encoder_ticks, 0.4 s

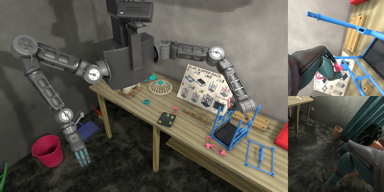R joints 20 134 -67 144 0 -12 106, 288 -446 250, 0 0 -100, 100 0 0, 96, tips 15 -12 123, 21 106 124, 4 106 125, -13 107 122. L joints 90 47 -122 66 80 -108 96, 465 513 197, -66 -5 -75, 5 -100 2, 18, tips 16 -25 124, 16 -70 125, 6 -45 63, -11 -43 55. Torso joints 460. Base. Camera 945 -468 1078, -66 40 -63, 54 84 -3
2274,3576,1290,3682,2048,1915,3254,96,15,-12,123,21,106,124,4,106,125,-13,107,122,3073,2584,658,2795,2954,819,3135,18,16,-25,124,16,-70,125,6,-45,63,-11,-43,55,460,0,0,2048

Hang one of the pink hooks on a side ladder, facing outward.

2274,3577,1290,3682,2049,1915,3255,96,15,-12,123,21,106,124,4,106,125,-13,107,122,3066,2581,659,2790,2954,824,3136,3,18,-41,120,18,-54,121,6,-45,63,-11,-43,55,460,0,0,2048
